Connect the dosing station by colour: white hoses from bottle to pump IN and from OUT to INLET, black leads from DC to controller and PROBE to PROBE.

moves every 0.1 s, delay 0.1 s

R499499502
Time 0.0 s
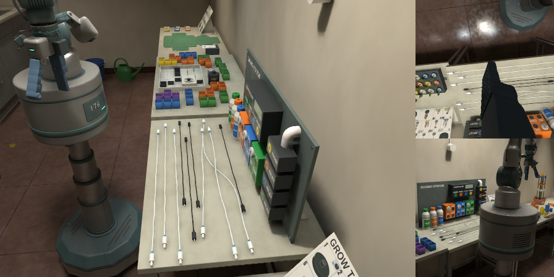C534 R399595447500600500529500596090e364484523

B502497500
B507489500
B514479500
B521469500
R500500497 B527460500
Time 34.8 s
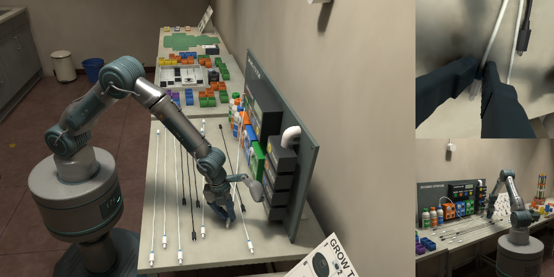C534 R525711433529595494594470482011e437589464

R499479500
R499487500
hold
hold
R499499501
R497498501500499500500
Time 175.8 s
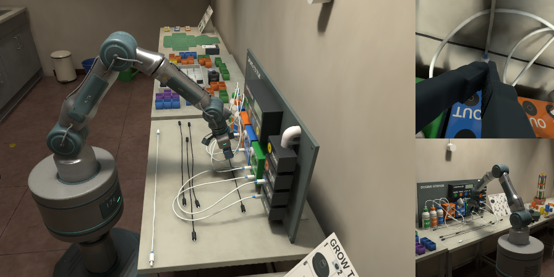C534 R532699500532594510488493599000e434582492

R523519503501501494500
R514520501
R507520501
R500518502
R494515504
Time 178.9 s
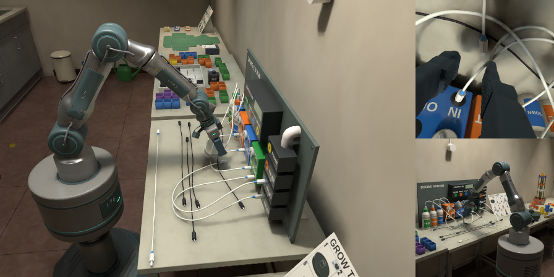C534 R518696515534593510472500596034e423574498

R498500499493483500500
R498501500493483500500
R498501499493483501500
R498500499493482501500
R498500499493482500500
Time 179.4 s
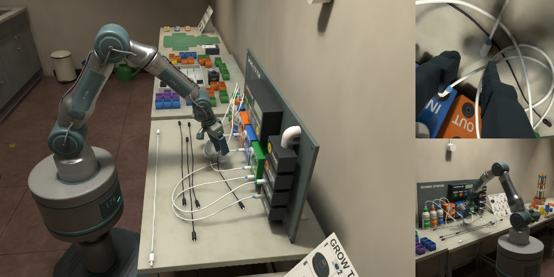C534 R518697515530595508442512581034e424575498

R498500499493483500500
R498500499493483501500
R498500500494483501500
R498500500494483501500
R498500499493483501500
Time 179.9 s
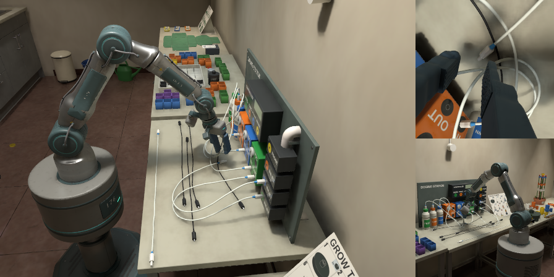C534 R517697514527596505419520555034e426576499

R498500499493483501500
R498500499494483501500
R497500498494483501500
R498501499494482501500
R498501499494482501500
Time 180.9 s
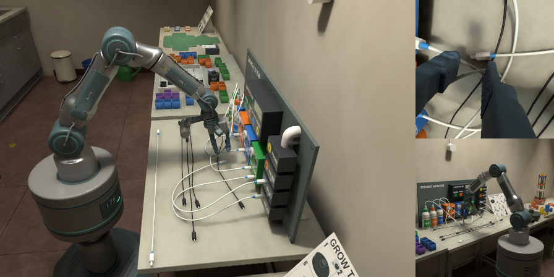C534 R516699514520598498403520487034e428578501

R498500499494482502500
R498500499495482502500
R498500499495483502500
R498500499494483502500
R498501499494482502500
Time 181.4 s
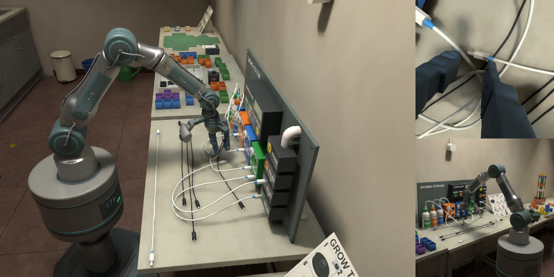C534 R516700514517598494412512453034e429579502

R498501499494483503500
R498500498495483503500
R498500499495482503500
R498500499495482502500
R499500499495483502500
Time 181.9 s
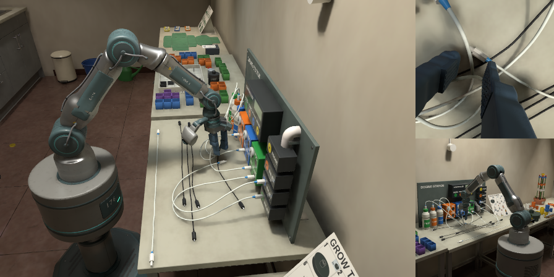C534 R515701513514598489433501426034e431580504

R498500499494483503500
R498500499494483504500
R498500499495483504500
R498500498495483503500
R498500498495483503500
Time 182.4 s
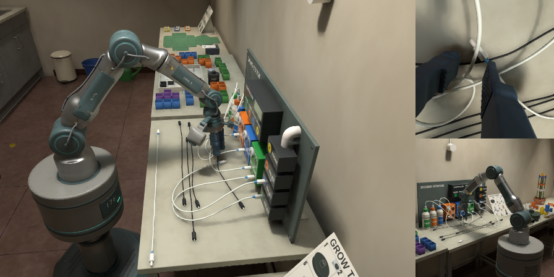C534 R515702513512598483461489408034e432582506

R498500499495482504500
R499500499495482504500
R499500499495483504500
R498500499495483504500
R498500499495483504500
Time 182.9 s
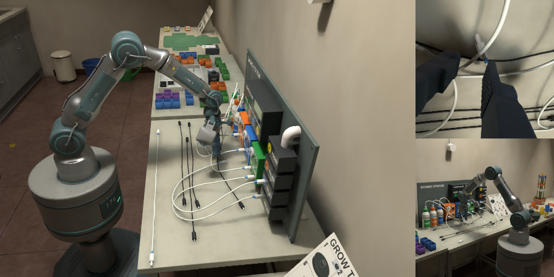C534 R515703513511597478495479402034e433583507

R498500499495483505500
R498500499494483505500
R498500499495484504500
R498499499497491503500
R499499499499497501500
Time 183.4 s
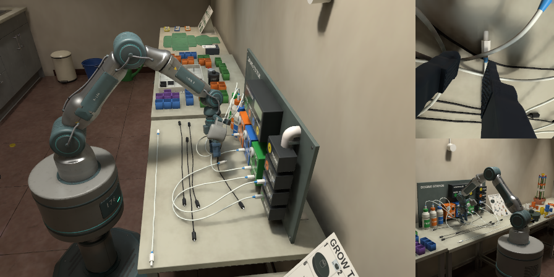C534 R514703513510596472529470409034e434584509

hold
hold
hold
hold
hold
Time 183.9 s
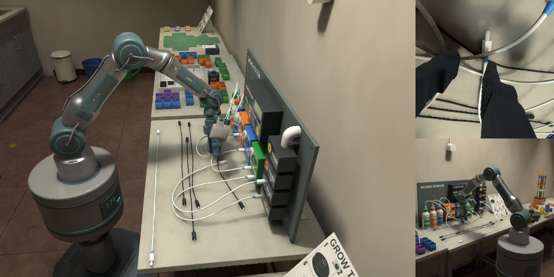C534 R514704513510595471532470410034e434584509

hold
R499498499502508499500
R499498499503516498500
R499499498504518498500
R498499499504518498500
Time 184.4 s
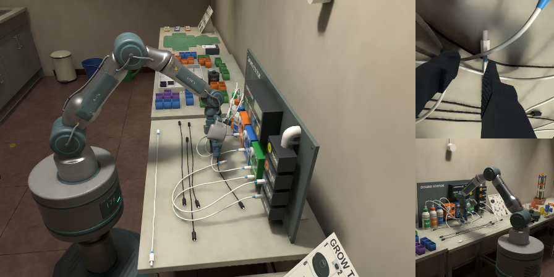C534 R514703512508596473520472406034e435585509

R498498498503518498500
R499498499503518498500
R500499499503518498500
R499499499504518499500
R498499499503518499500
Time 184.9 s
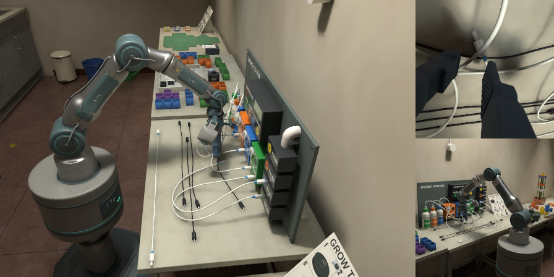C534 R514703512503597477485477404034e436586507

R499499499503518499500
R499499499503518499500
R499498498503518499500
R499498499503518499500
R499499499503518499500
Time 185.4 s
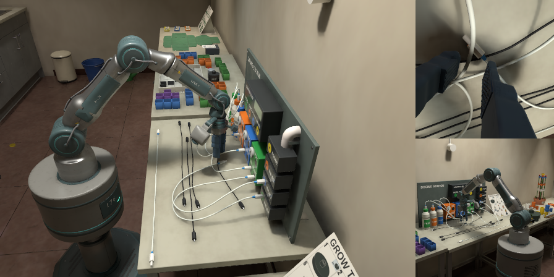C534 R514704512498598482453483413034e438586506

R499499499502518499500
R499498499502518499500
R499498499503518500500
R499498499503518500500
R500499499502518500500
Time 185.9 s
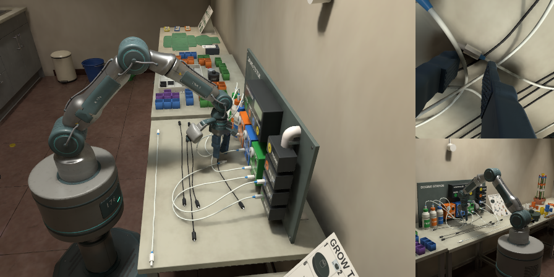C534 R514703511494599489423488437034e439587503

R499499500502518500500
R499499499502518501500
R499498498502518501500
R499498499502518500500
R499498499502518500500
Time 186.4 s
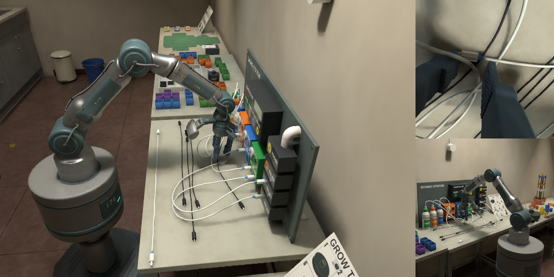C534 R514704511491599494407489464034e440588502

R499499499502518501500
R499499499502518502500
R499499499502518502500
R500498498502519501500
R500498498502519501500
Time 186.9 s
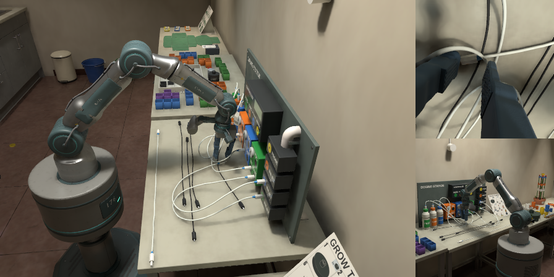C534 R514704512488599501401488497034e441589500

R500498498502518502500
R499498499502518502500
R499499499502519502500
R499499499502518502500
R500498499502518503500
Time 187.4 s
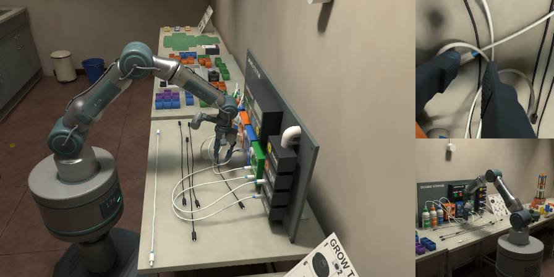C534 R515703511487599509406484531034e442589497

R500498499501518503500
R500499499501518503500
R499499499502518503500
R499498499502518503500
R499498499502518504500
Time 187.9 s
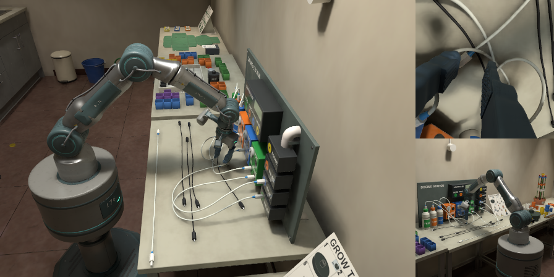C534 R515703511486598517423478561034e443590495

R499498499502518504500
R500499499502518504500
R500499499501516504500
R499499499501510502500
hold
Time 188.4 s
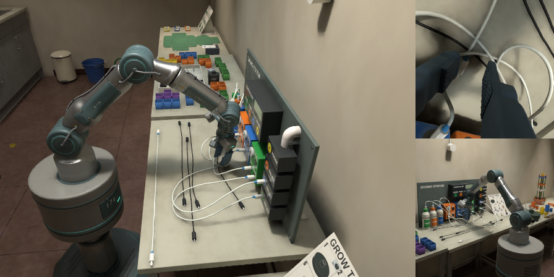C534 R515703511485596524450471581034e444591492

hold
hold
hold
R496494505500500500500
R492489511
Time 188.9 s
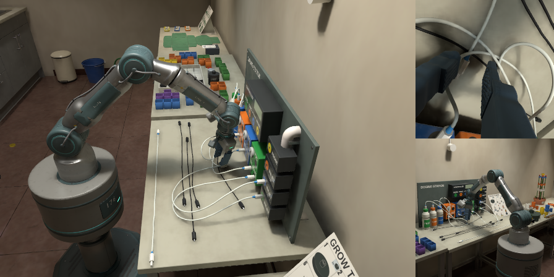C534 R515703511486596526452471583034e443590492

R489486516
R488484517
R489486515
R491489512
R494494506
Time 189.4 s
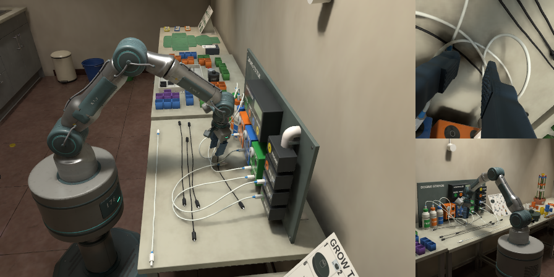C534 R510696520486596525452471583034e438585496

hold
hold
hold
R495489499
R490478498
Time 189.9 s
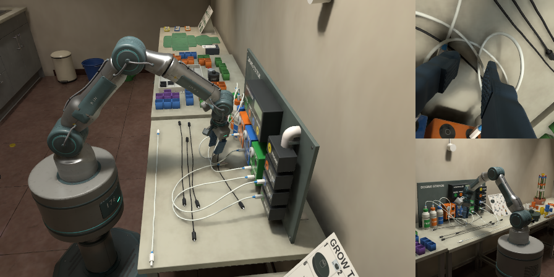C534 R509695521485596525452471583034e437585496

R484466497
R481460497
R480458497
R481461497
R485468497
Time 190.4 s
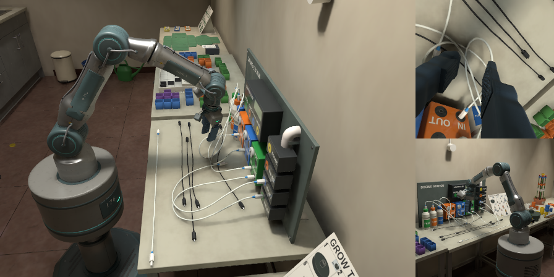C534 R500674520486596526452471583034e422573495

R489476497
R494487498
hold
R499499500
hold
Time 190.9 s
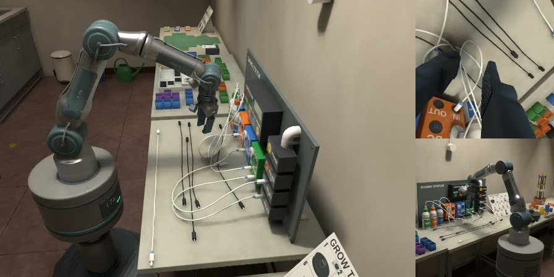C534 R497668519486596525452471583034e418571494

R500499499
R505501495500501500500
R512505491499503500500
R518513488499504499500
R522521486498505499500
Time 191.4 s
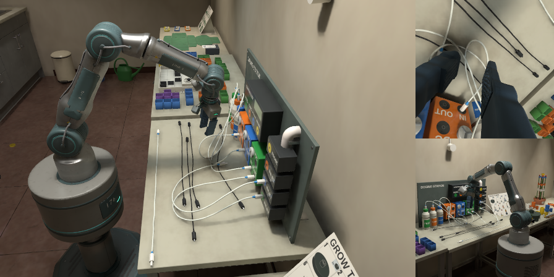C534 R502671516487596525455472585034e422574494

R522529486498506499500
R522535486498507498500
R518539488498508498500
R514539491498507498500
R508535495498504499500
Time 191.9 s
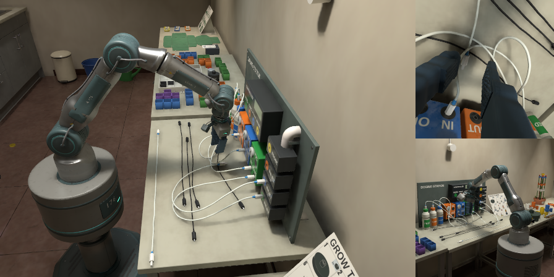C534 R513689510491597523465475590034e433581492

R504530498499502499500
R501524500
R499517501
R498508500
hold
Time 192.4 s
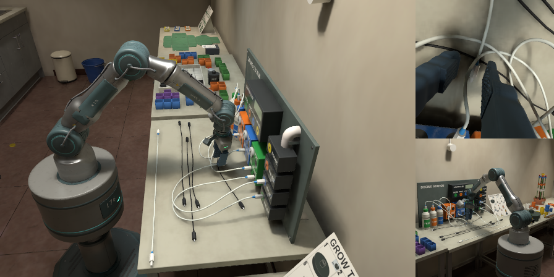C534 R515703509492597522468477592034e440587492

hold
R499498500
R499498501
R497494506
R494490511
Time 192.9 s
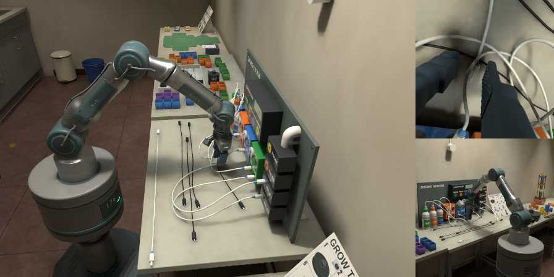C534 R515703509492597522468477592034e440587492

R491486517
R490485519
R492486517
R494489512
R497494506
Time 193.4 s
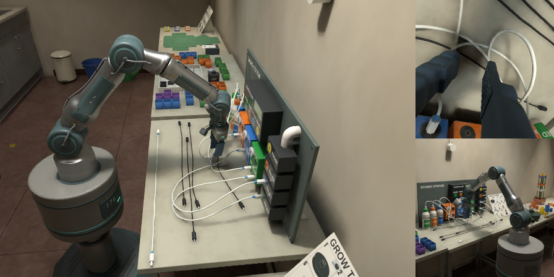C534 R511696519492597522468477592034e435583496

hold
hold
hold
R494488499
R489477498
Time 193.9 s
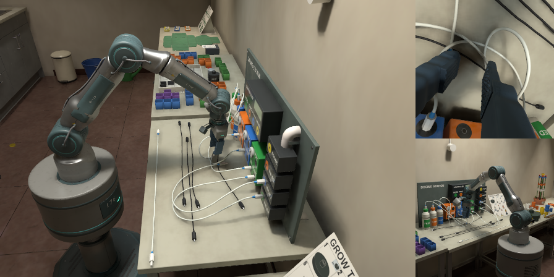C534 R510694520492597522468477592034e434582497

R484466497
R481461496
R480458496
R481460497
R485468498
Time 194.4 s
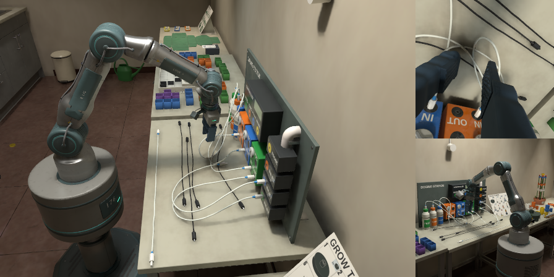C534 R502676519493597522468477592034e422573495

R489477498
R494488499
R498495499
hold
hold
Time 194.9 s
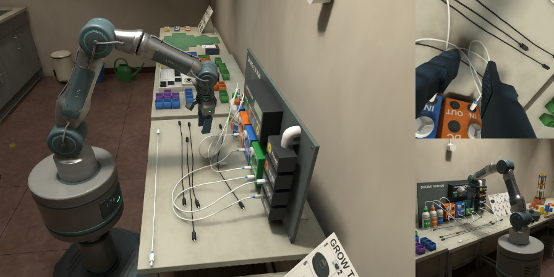C534 R499668518492597522468477592034e415570495

R505501496500499500500
R512505492
R518514488500499500500
R520522487500498500500
R521531487500498500500
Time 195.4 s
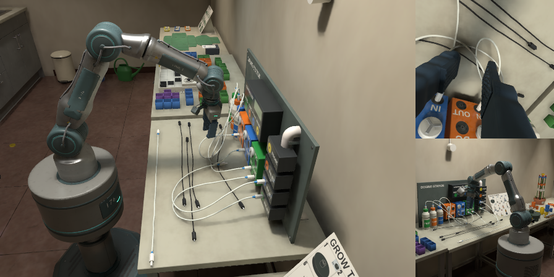C534 R505673514492597522466477591034e421573494

R520536487500498499500
R517539489500498499500
R513538491500498499500
R508535496500498499500
R504531499
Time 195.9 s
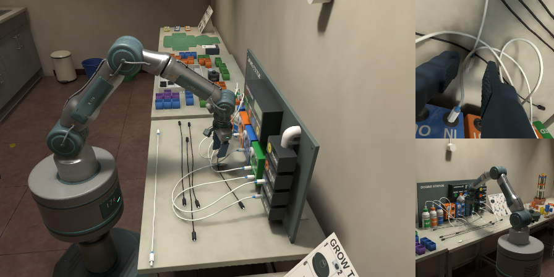C534 R514694509491597522462476590034e436583492

R500524500
R498517500
R498508500
hold
hold
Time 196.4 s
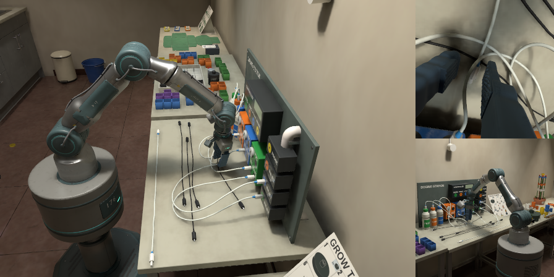C534 R515704509491597521462477589034e441588492

hold
R497494506
R494489512
R491486517
R490484518
R490486516
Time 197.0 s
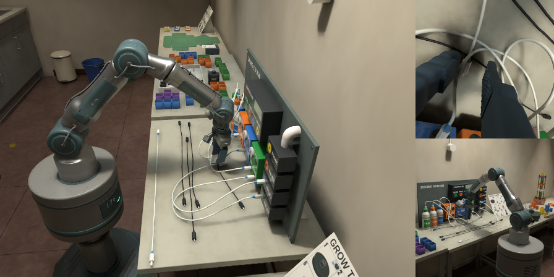C534 R512700515491597521461477589034e437585496

R492489512
R496494506
hold
hold
hold
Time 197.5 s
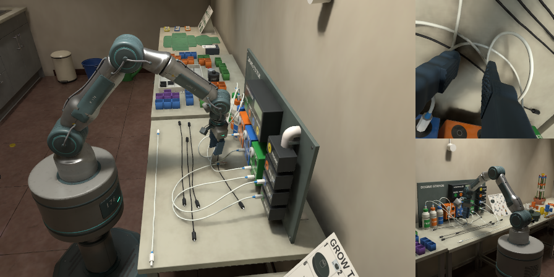C534 R510696519491597521461477589034e435583497

R494488499
R489477498
R484466497
R481461497
R481458497
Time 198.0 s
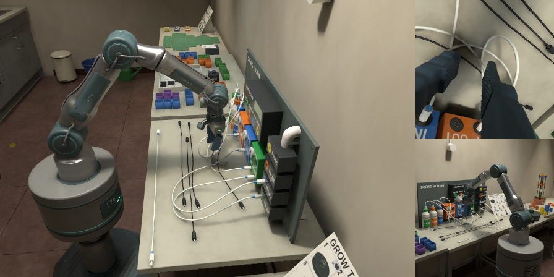C534 R507688519491597521462477589034e429578496

R481460497
R484468497
R489477498
R494487499
hold
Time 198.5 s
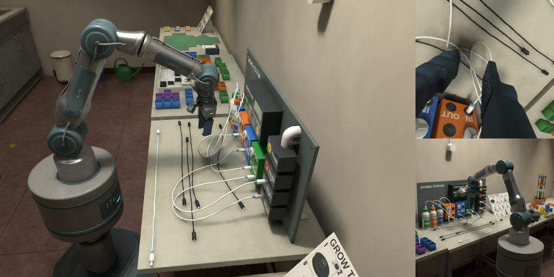C534 R498669518492597521462477589034e415570495

hold
hold
R506501495
R513505492500499500500
R518514489500498500500
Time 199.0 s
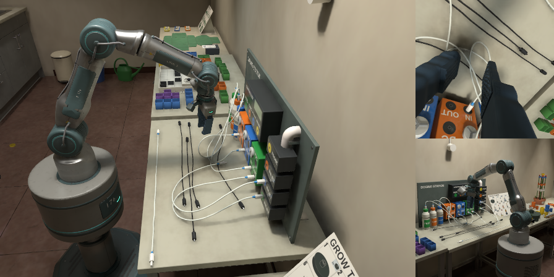C534 R499669517491597521462477589034e417570495

R521522488500498500500
R522530488500498500500
R521535488500497500500
R517538490500497499500
R514538492500498499500
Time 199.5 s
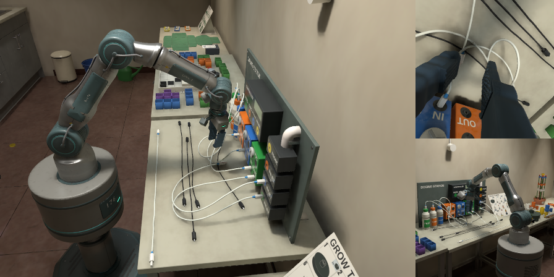C534 R510683511489597521458476587034e431579493

R508535496
R503531499
R500523501
R498516501
R498508500
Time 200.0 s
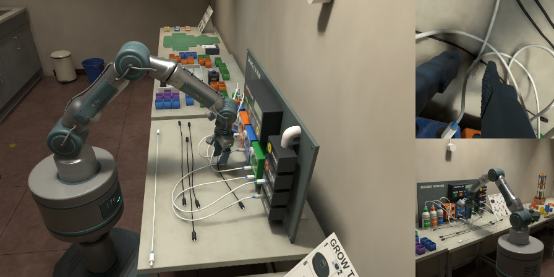C534 R515702509489597521456476587034e441588493

hold
hold
hold
R496494505
R492490512
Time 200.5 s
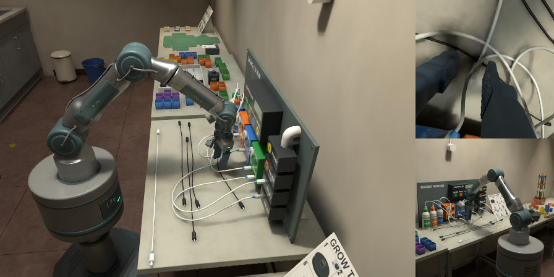C534 R515704509489597521456477587034e442588493

R489486517
R489484517
R490485515
R492490511
R495494506
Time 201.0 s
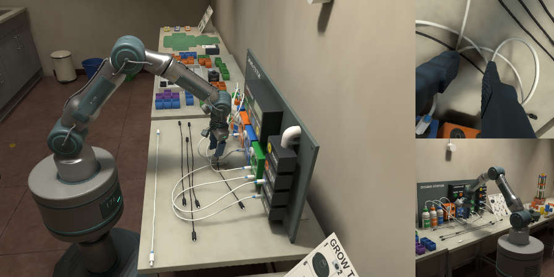C534 R510697518490597521456477587034e436584497

R498497502
hold
hold
R494489498
R489478498
R485466497
